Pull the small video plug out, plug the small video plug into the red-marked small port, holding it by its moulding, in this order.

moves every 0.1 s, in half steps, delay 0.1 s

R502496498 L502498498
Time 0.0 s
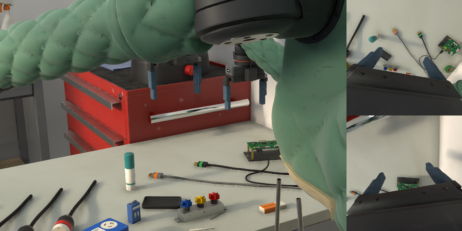C517 R549622669500600500592500540110e617612572 L497595604500600500592500540110e416550507

R500496498 L512500500502502500500
L526504500504504501500
L548512501508506503500
L568518504512510504500
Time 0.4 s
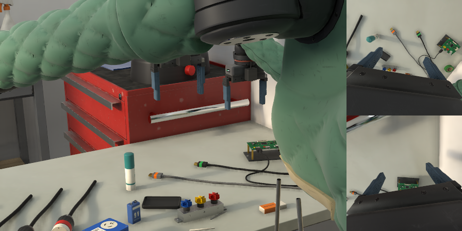C517 R549622669500600500592500540110e617612572 L502596605499600503593500538110e418551510

L582524507514512504500
L592528510516512504500
L597534511517514505500
L597534511517514505500
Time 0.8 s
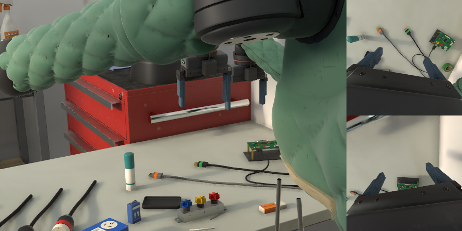C517 R549622669500600500592500540110e617612572 L517602606497599512595499530110e424554515

L593536512518514503500
L595542513518514503500
L589548516517514505500e557540535
L586552517517516505500
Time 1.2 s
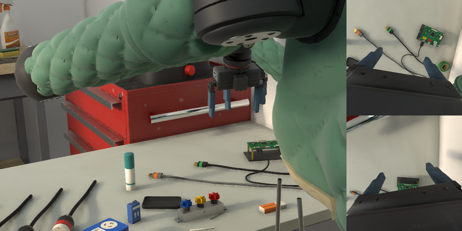C517 R549622669500600500592500540110e617612572 L539612610496597526598499519110e437561525

L574556519517514505500
L557554521516512502500
L542552519512508502500
L522542516508506501500
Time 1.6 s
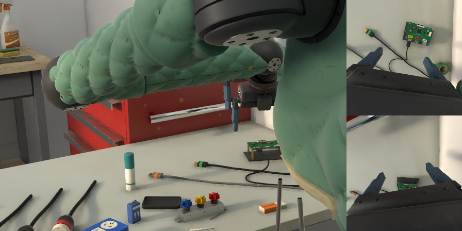C517 R549622670500600500592500540110e617612572 L552624614496593536599500511110e446567530

L510534512
L503526509
L501514504
hold
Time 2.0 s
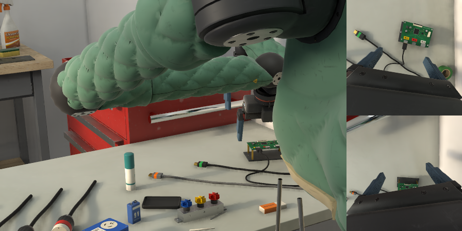C517 R549622669500600500592500540110e617612572 L554630617496593537600500509110e449569530

hold
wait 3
L497494495
hold
L499494496
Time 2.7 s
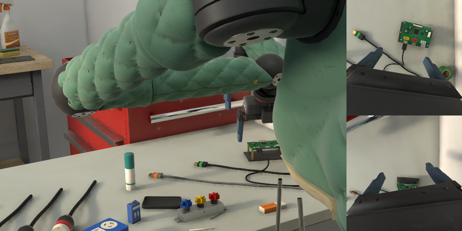C517 R549622670500600500592500540110e617612572 L553630617496593537600500509110e448569530

hold
hold
L498506498504500501460
L500516500508500501460
L499526504510500502460
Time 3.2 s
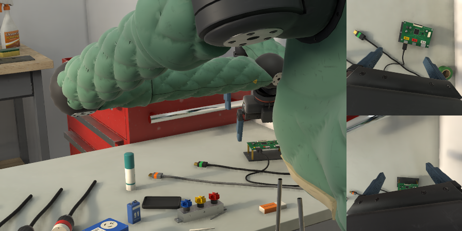C517 R549622669500600500592500540110e617612572 L553631617496592539600500509107e448570530

L498528510514498500460e508528489
L498532512516498500460e508532487
L498532512514500502468e509528491
L498526512510500502500
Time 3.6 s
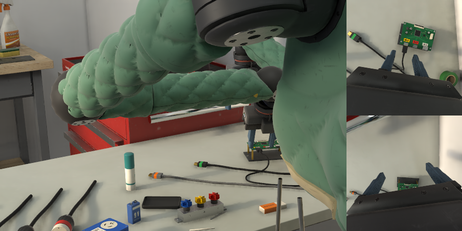C517 R549622669500600500592500540110e617612572 L553637619495588547599500510025e449575528

L498520512
L499512508
L497506504
hold
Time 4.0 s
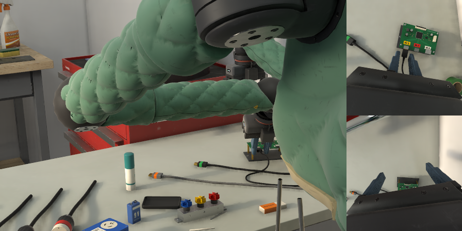C517 R549622670500600500592500540110e617612572 L553642622495587550599500510023e450577527

hold
L500496498500500500477
hold
hold
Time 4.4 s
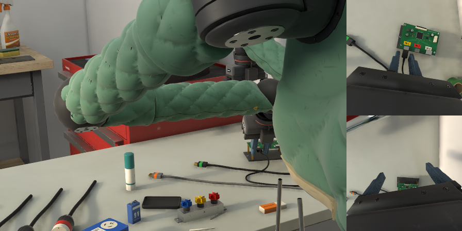C517 R549622669500600500592500540110e617612572 L553642622495587550599500510014e451577528

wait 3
L499498494
L500498490
L500496486
L501496482
